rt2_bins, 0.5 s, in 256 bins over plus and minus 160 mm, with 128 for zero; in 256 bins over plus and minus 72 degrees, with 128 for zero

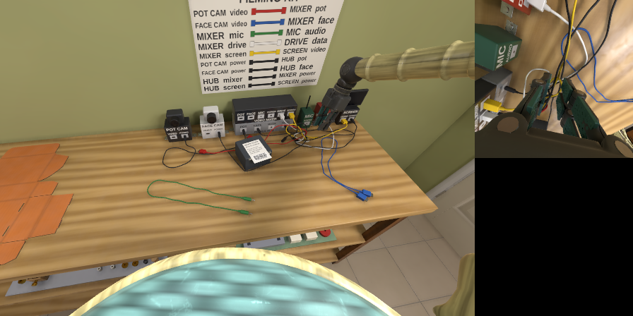R 816 -329 109, -8 19 -98, -91 -41 0, 22. Base. Head 3 48. Camera 129 3 635, 67 3 -75, 5 -100 0

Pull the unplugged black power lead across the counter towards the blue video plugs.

0 128 128 113 128 128 128 205 128 128 128 128 128
